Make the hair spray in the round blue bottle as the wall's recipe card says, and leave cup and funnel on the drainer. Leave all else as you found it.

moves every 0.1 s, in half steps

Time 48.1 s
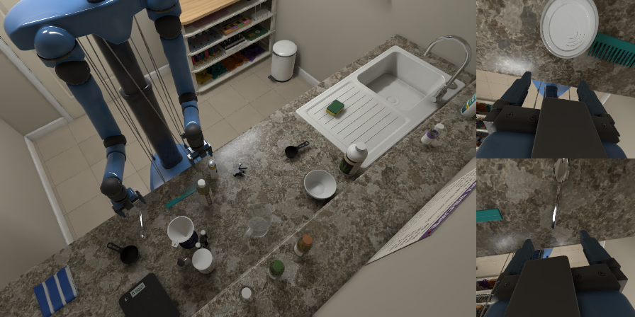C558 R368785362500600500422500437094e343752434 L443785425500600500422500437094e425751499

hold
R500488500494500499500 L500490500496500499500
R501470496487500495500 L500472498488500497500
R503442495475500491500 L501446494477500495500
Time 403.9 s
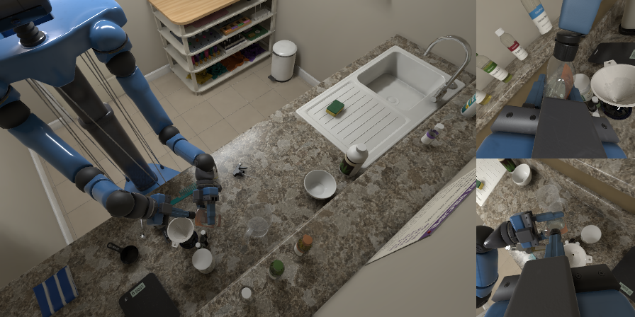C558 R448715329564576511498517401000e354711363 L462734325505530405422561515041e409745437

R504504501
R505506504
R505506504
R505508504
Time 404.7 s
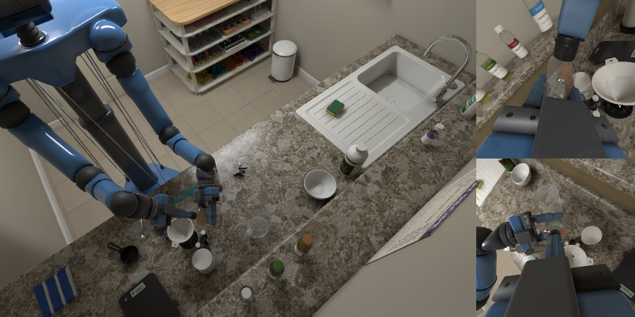C558 R450717329564576511498516401000e355711363 L463736326505531405422561515041e410745437

hold
hold
R496498505
R485486504501500498540
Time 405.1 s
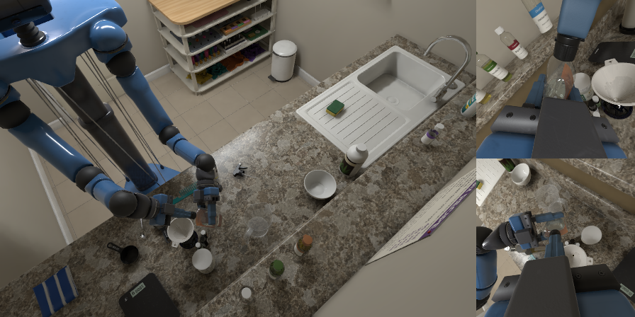C558 R449716329564576511498516401000e355711363 L463735326505530405422561515041e410745437

R464474501500500497540
R443466500498500493540 L494496501
R421484509495500486540 L483488503500504503500
R405506517493500480539 L468476503501508508500
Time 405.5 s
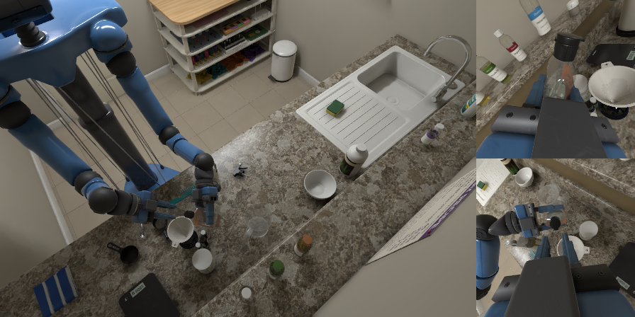C558 R438712330568573509498514401026e349719363 L461734326503530405422560516041e409746437

R399518520492500477500 L444458506504514515500
R397520521492500477500 L423444510505520521500
R396520523492500477500 L414438512505522524500
R399520522491498476500 L412440512504522525500
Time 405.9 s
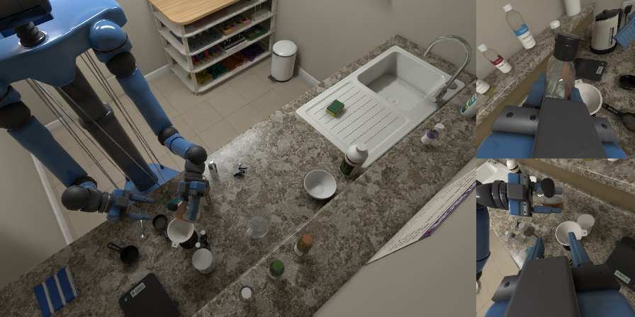C558 R413716335581558504500507400050e331740369 L444721328484532407416546530041e409744435

R399520522491498476500 L412454512504522525500
R405520522492500477500 L414472512505522524500
R425516517495500484500 L417490511503522522500
R450510510496500489500 L419508512502522524500
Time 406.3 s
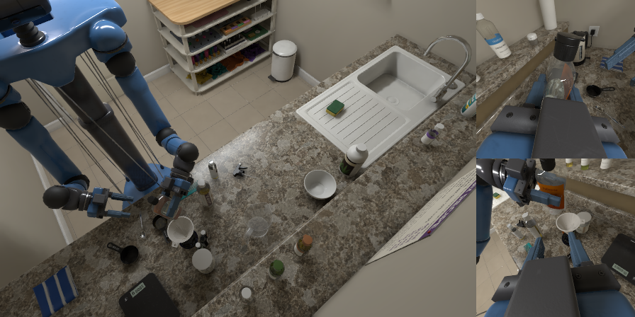C558 R394720339589546501500502400050e312753379 L425717330464530412415529545041e407745433

R476504505 L422530512504522525500
L423548510505520524500
R502500501500498500500 L426562510503520522500
L426570510503520522500
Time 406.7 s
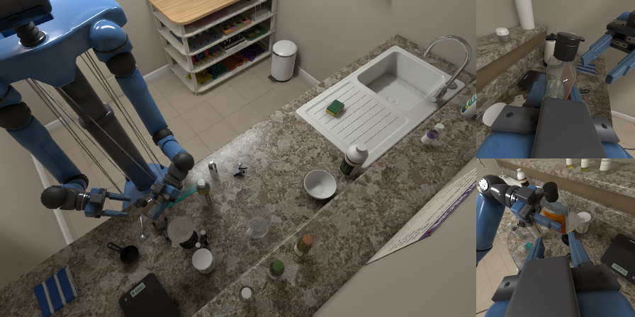C558 R393721339590545501501501400050e310755381 L408728332446524420420513558041e401749437

L427572511505520521500
L429566512504518518500
L447550511502514514500
L465532507502508511500
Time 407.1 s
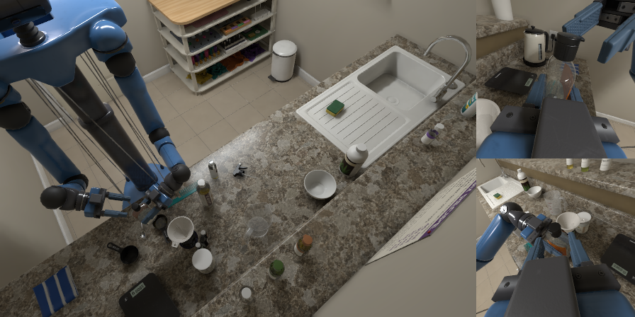C558 R393721339590545501501501400050e310755381 L395741334434518427426501568041e395753442

L485514504501504506500
hold
hold
hold
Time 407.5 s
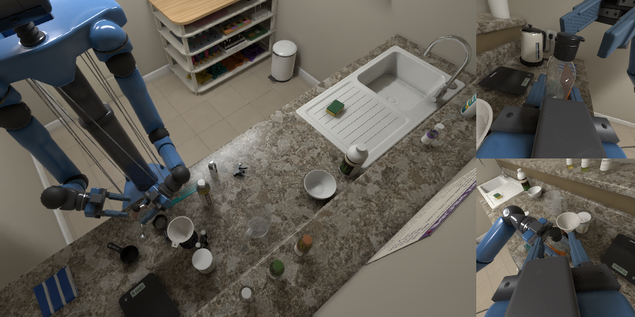C558 R393721339589545501501501400050e310755381 L394742334433518428427500568041e394754443

R509502502
R520506500498502499500
R527508500 L500500500
R527508500
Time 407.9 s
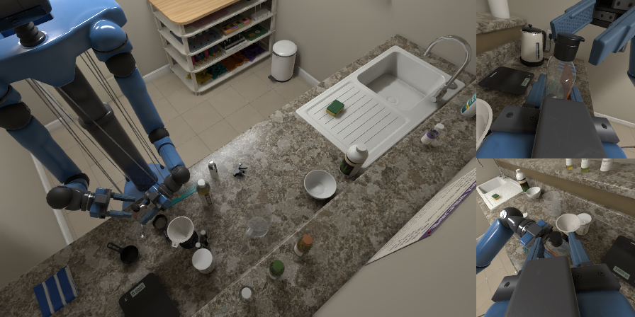C558 R397722339590544500500500400050e311755381 L394743334433518428427500568041e394754443

R520506500
R510504500
hold
hold
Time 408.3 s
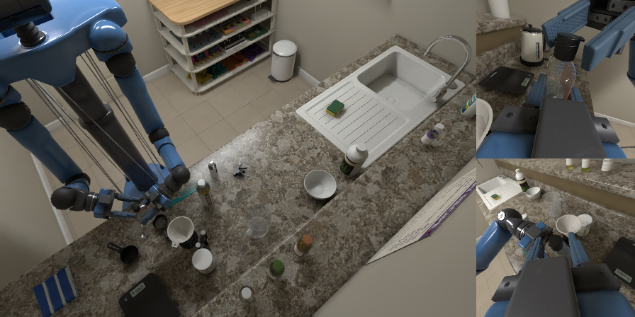C558 R400723339590544500500500400050e312755382 L394743334433518428427500568041e394754443

R499498502500500500494
hold
hold
R502500501500500500494
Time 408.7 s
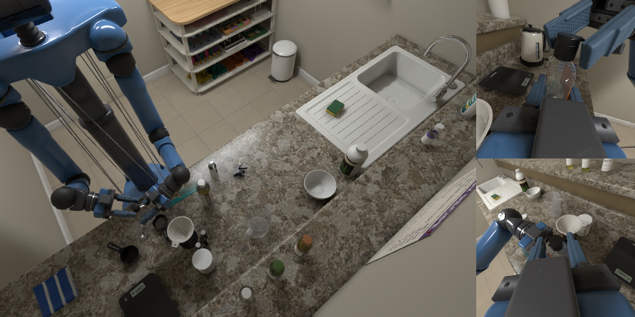C558 R400723339590544500500500400038e312755382 L394743334433518428427500568041e394754443

hold
R499498502500500500494
R497498500
R498500499500500500494
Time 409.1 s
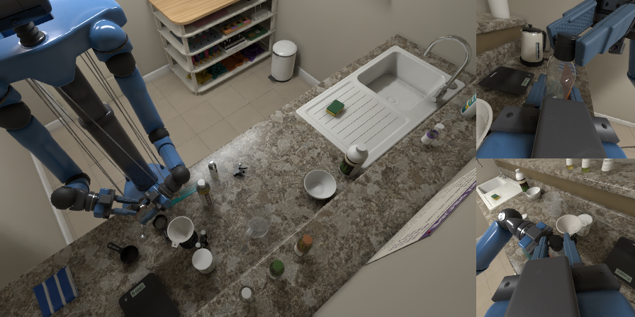C558 R400723339590544500500500400027e312755382 L394743334433518428427500568041e394754443

R500500500
R500500500500500500494
hold
R500500500500500500494
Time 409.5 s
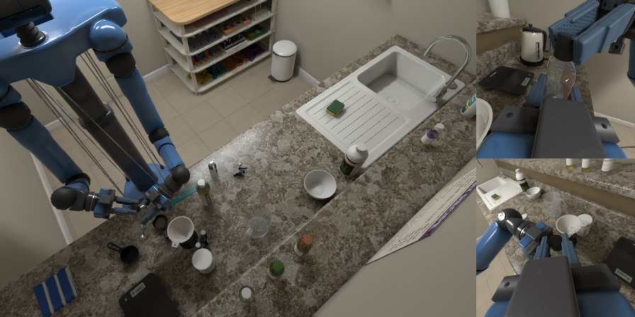C558 R400723339590544500500500400026e312755382 L394743334433518428427500568041e394754443

hold
hold
L499498502500500500525
hold
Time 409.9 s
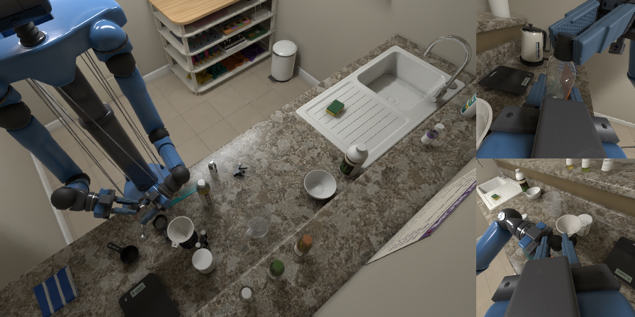C558 R400723339590544500500501400026e312755382 L394743334433518428427499568041e394754443

hold
hold
hold
hold
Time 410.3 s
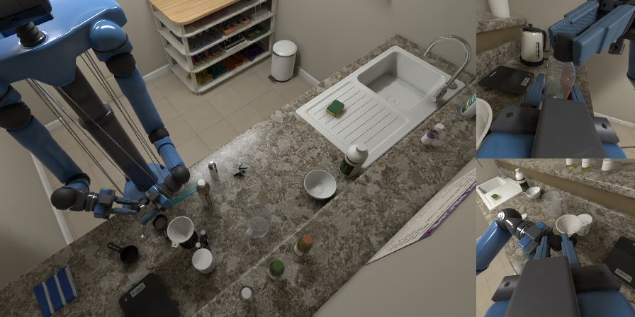C558 R400723339590545500500501400026e312754381 L394742334433518428427499568053e394754443

hold
hold
hold
hold
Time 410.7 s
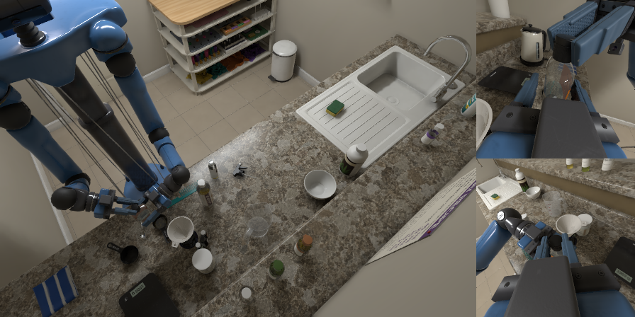C558 R400723339590545500500500400026e312755382 L394742334433518428427500568066e394754443

L507496510
L519494521
L533490537
R500498500 L543488546
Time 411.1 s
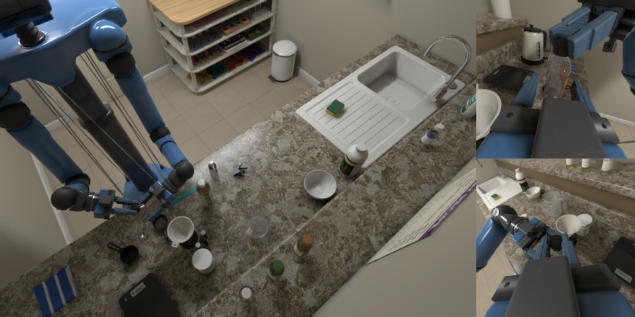C558 R400723339590544500500500400026e312755382 L399741340433518428427500568066e395754445

R498502486500502500500 L538490540
R495508464500504500500 L523492527
R493514432500506500500 L509496512
R492520407500508500500 L502500501
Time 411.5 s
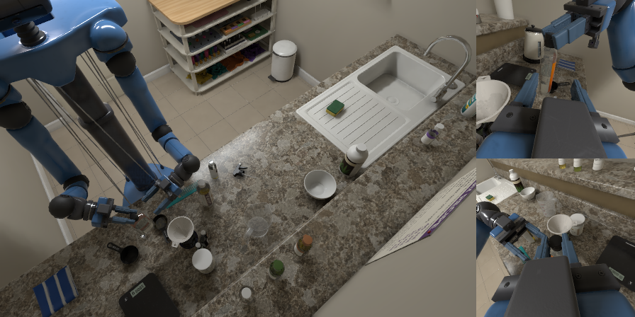C558 R399725331589545498497500400026e312753379 L404740345433518428427500568066e396755447

R494526401500510500500
R500526406499510502500
R518524419499510502500
R534522433499510502500
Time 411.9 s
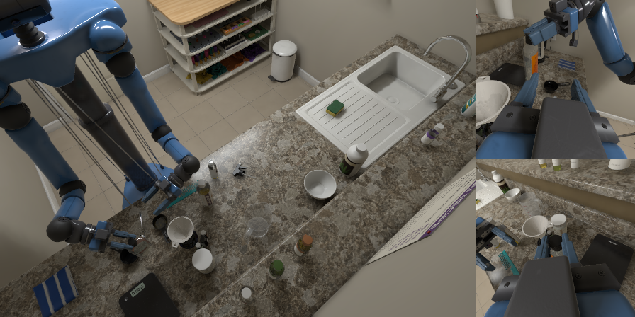C558 R401732308589545491490501401026e313749371 L404740345433518428427500568066e396755447

R552524449497510500500
R568524461497510500500
R585522473499510502500
R596522481499510502500
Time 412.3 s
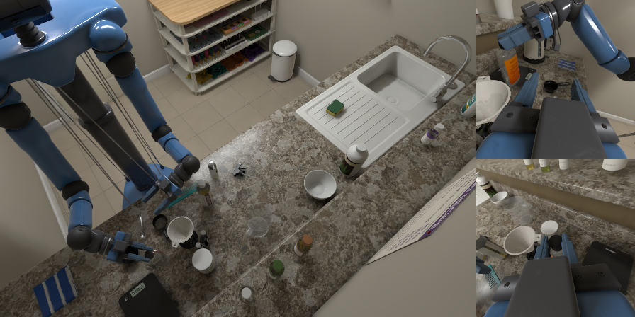C558 R417737299587546485483499401026e320744367 L404740345433518428427500568066e396755447

R597524487500510500500
R586526491500508500500
R555534496
R524542501500502500500
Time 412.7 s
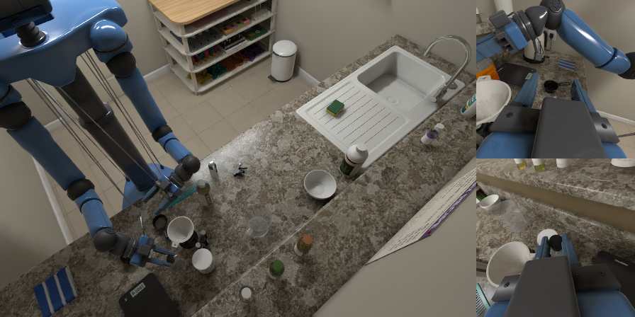C558 R433745297586546481479499402026e329739365 L404740345433518428427500568066e396755447

R506546502500502500500
R500546503
R498548503
R500548503
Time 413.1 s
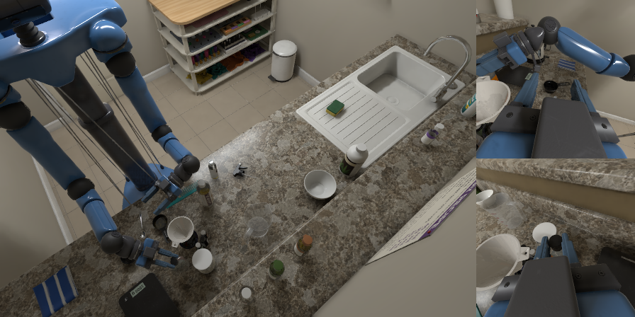C558 R433756297586547480478499402026e329740367 L404740345433518428427500568066e396755447

R500540503
R499528502
R499520502
R499516502
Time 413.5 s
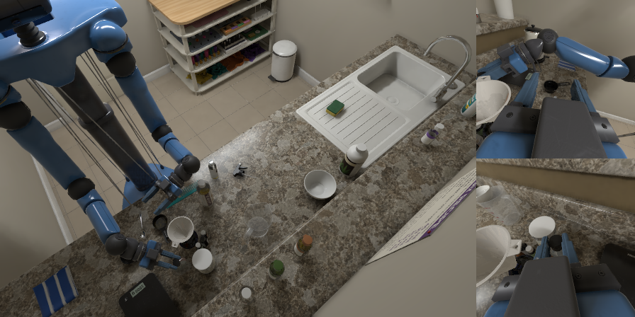C558 R433762297586547480478499402026e328741367 L404740345433518428427500568066e397755447

R499510502
R500506500
hold
hold
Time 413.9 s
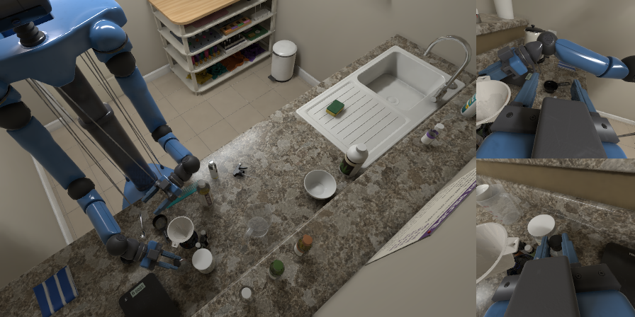C558 R433764297586547480478499402026e328741367 L404740345433518428427500568066e397755447

hold
R499498502500500500518
hold
hold
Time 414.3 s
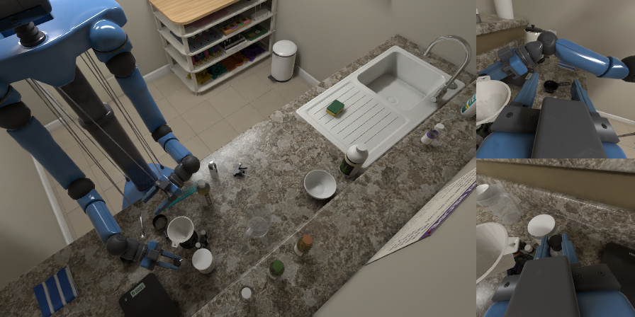C558 R433764297586547480478499402026e328741367 L404740345433518428427500568066e397755447

hold
hold
hold
hold
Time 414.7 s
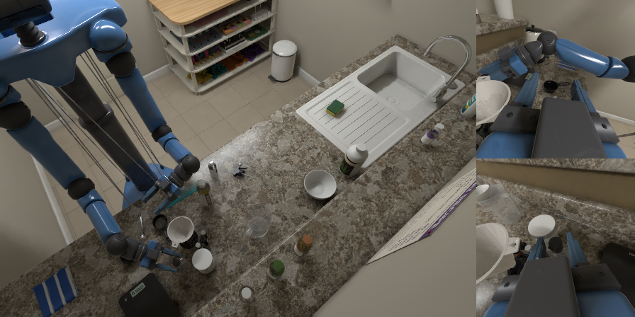C558 R433763297586546480478499402044e328741367 L404740345433518428427500568066e397755447

hold
hold
R486494502
R471486506500500500540
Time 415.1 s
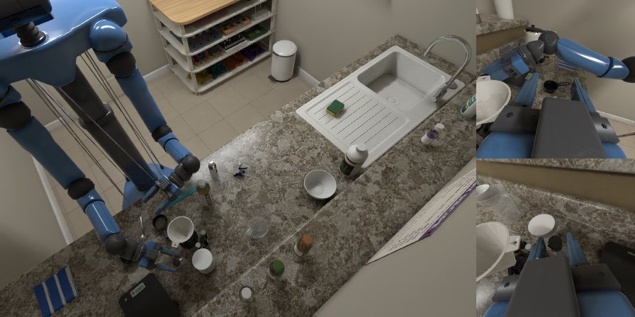C558 R431763298586547480478499402044e327742368 L404740345433518428427500568066e397755447

R451478513500502500540
R433476517500504500540
R418496524503512502540
R412518532504522505531
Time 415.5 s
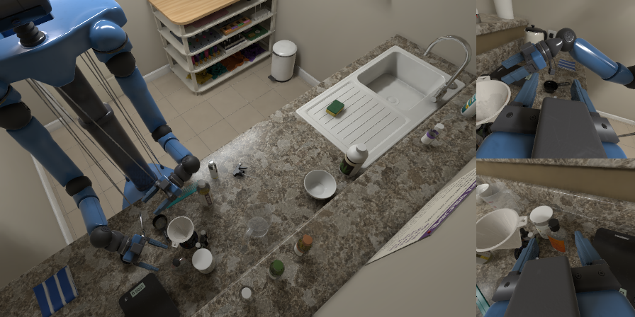C558 R415761302584548475471500404082e318750375 L404740345433518428427500568066e397755447

R408530537505526506500
R409532540505528506500
R418534544505528506500
R431534553505528506500
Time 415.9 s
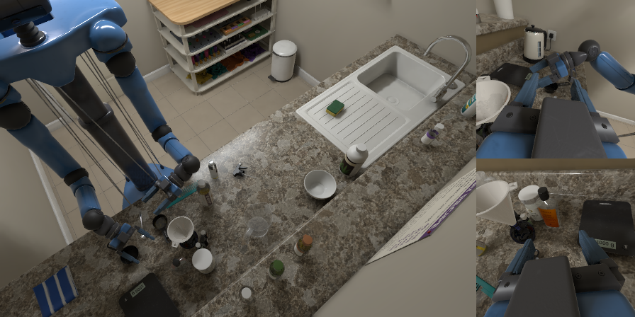C558 R397768312575553460452502412090e305759391 L404740345433518428427500568066e397755447

R445532561505526506500
R461532570502526507500
R478532581502526507500
R492530588505524506500
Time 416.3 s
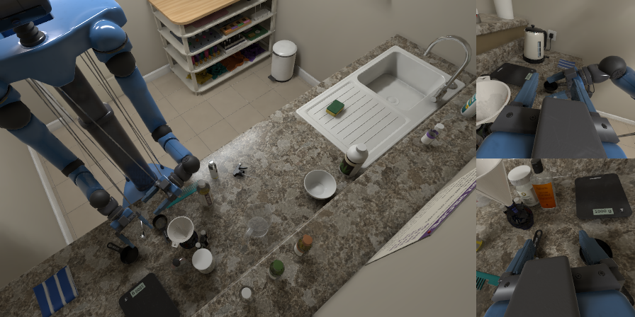C558 R389775328563558448435501424090e294762406 L404740345433518428427500568066e397755447

R500528594505522506500
R506530596505522506500
R509528596504522505500
R508526593504522505500
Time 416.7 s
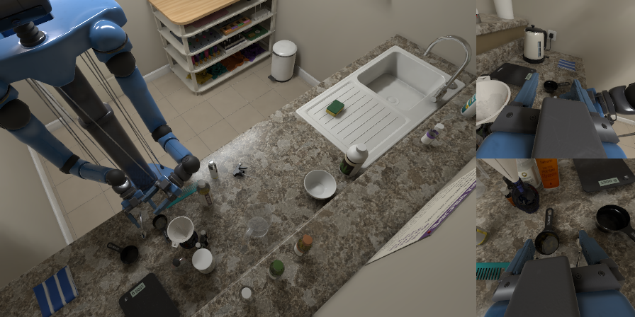C558 R390781349550562440423500436090e288763411 L404740345433518428427500568066e397755447

R507520572505518504500
R504514545503510502500
R502506521502504501500
R501502506
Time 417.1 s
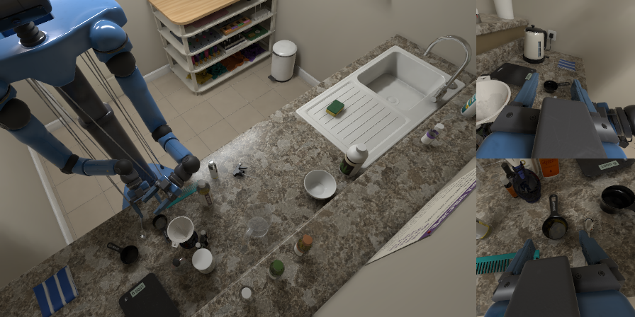C558 R391783358545564437419500442090e288763411 L404740345433518428427500568066e397755447

R500500500
hold
hold
hold
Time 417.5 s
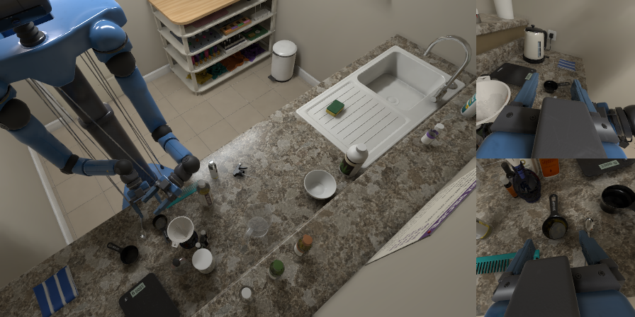C558 R391783358545564438419500441090e288763411 L404740345433518428427500568066e397755447

R503500500
hold
hold
hold
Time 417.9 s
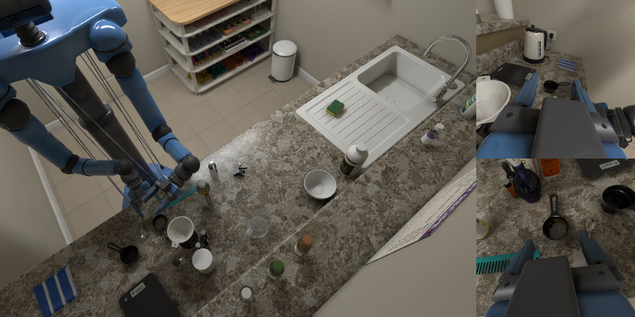C558 R391783358545564438419500441090e289763411 L404740345433518428427500568066e396755447

R504506495
R509514487
R515522479
R521530471
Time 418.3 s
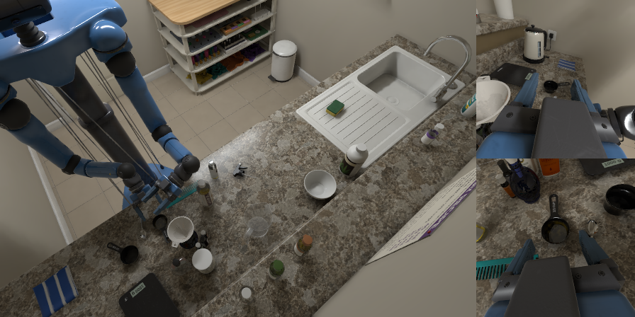C558 R394787354545564438419500441090e290763410 L404740345433518428427500568066e396755447

R524532468
R521532468
R518526476
R513518482
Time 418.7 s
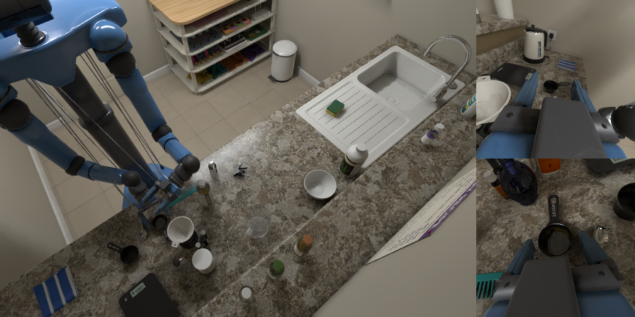C558 R398794348545564438419500441090e296762408 L404740345433518428427500568066e397755447

R508510489
R505506494
R502504497
hold
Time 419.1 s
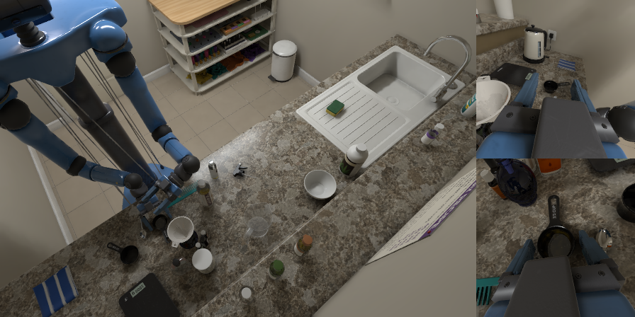C558 R400795347545564438419500441090e297762408 L404740345433518428427500568066e396755447

hold
hold
R500498500500500500497
R500498500500500500496
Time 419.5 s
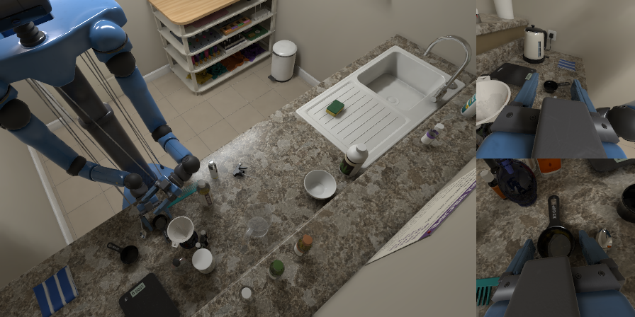C558 R400795347545564438419500441090e297762408 L404740345433518428427500568066e397755447

hold
hold
hold
R499500502500500500497
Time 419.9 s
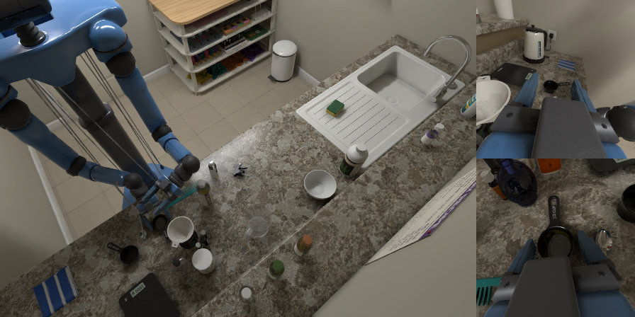C558 R400795347545564438419500441083e297762408 L404740345433518428427500568066e397755447

hold
R500500500500500500497
hold
R500500500500500500497
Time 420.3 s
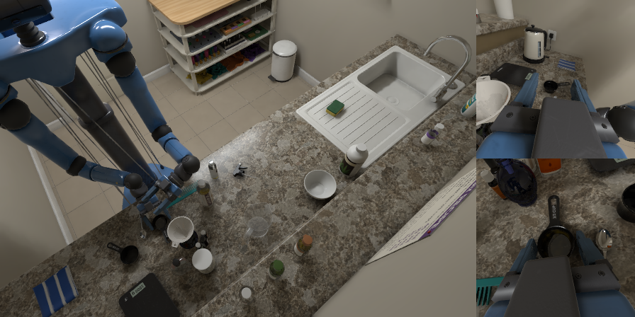C558 R400795347545564438419500441077e297762408 L404740345433518428427500568066e397755447

hold
R500500500500500500497
hold
R500498500500500500497
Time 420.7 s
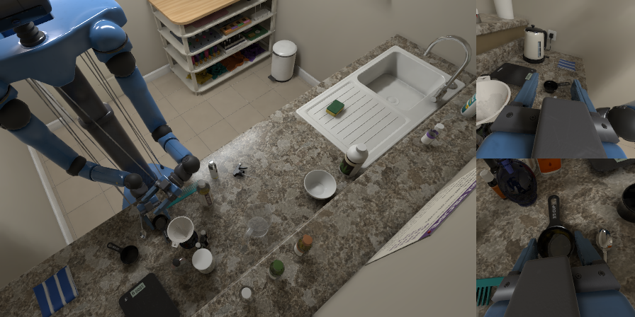C558 R400795347545564438419500441071e297762408 L404740345433518428427500568066e397755447

hold
R500498500500500500497
hold
R499500502500500500497
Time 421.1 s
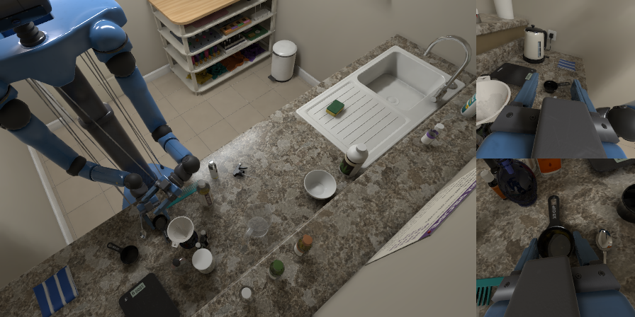C558 R400795347545564438419500441069e297762408 L404740345433518428427500568066e397755447

hold
hold
hold
hold
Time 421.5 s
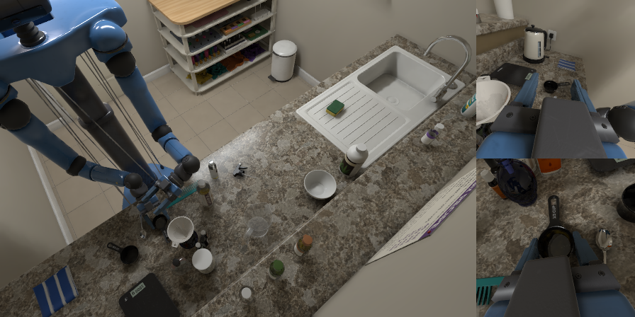C558 R400795347545564438419500441067e297762408 L404740345433518428427500568066e397755447

hold
hold
hold
hold
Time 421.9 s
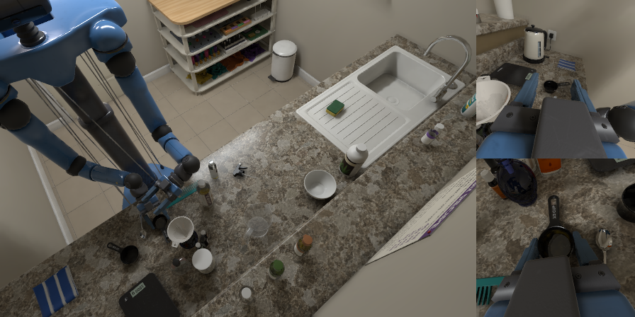C558 R400795347545564438419500441067e297762408 L404740345433518428427500568066e397755447

hold
hold
hold
hold
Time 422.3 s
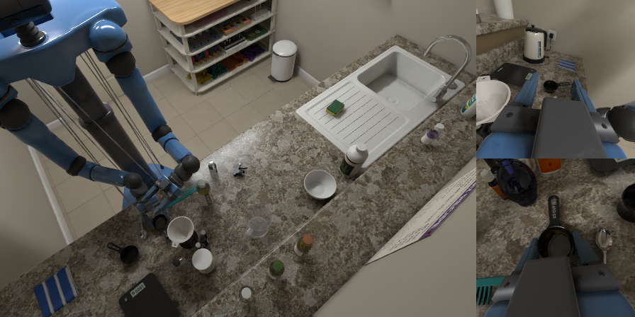C558 R400795347545564438419500441067e297762408 L404740345433518428427500568066e397755447

hold
hold
hold
hold
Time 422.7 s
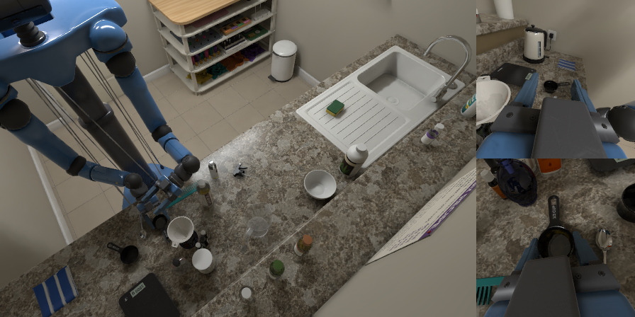C558 R400795347545564438419500441067e297762408 L404740345433518428427500568066e397755447

hold
hold
hold
hold
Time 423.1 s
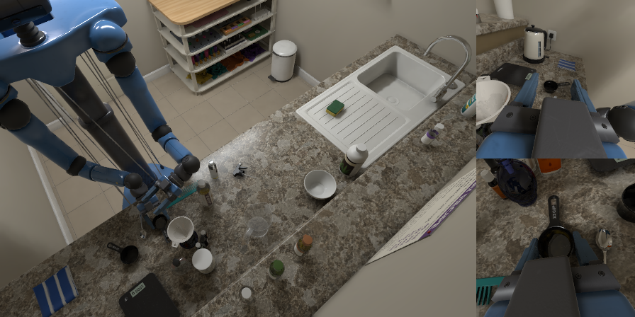C558 R400795347545564438419500441067e297762408 L404740345433518428427500568066e397755447

hold
hold
R498488499 L517496510503492500500
R498476499 L537490520507480498500
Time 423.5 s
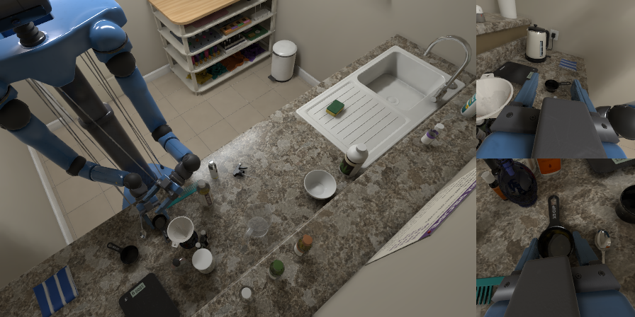C558 R399794346545564438419500441067e297762408 L406739346436519425424499565066e396755448

R500458500 L564484535511466496500
R500440503 L586478546516454495500
R498426509503492502500 L595476553518450496500
R495416516506484505500 L598476552518448496500
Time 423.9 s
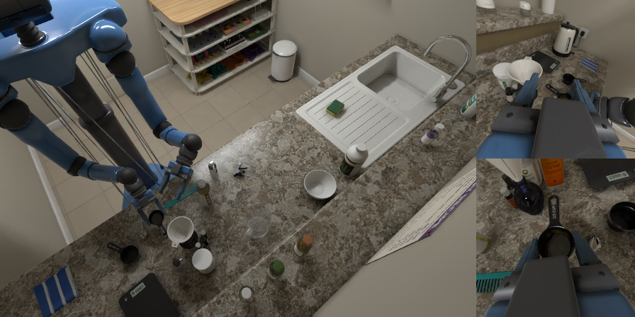C558 R399780348547566441422500438067e298762407 L425735357465531412406496535066e396757455

R489406524508478509500 L598478552519448494500
R487398531510472510500 L598476555519448494500
R488394533510468510500 L597476557519448494500
R489396532510466510500 L594478554516450495500
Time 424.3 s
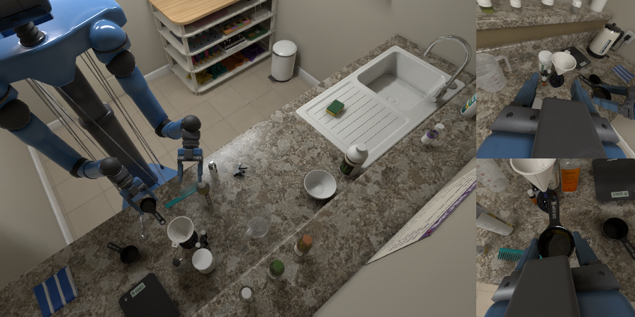C558 R396757355553573457437500422067e303761405 L447730369503545411400497496066e398757457

R494404525510466510500 L575482543514460495500
R502414514510468507500 L550488530510472497500
R512430497506468505500 L525494513506486499500
R523446482504466501500
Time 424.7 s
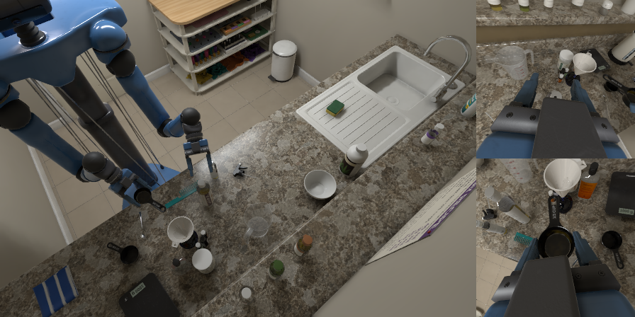C558 R398740356558577475458502409067e317757396 L456728375518549415402500479066e400756457

R536464465502466497500
R547480450501466496500
R559496437499466492500
R568506428498466489500
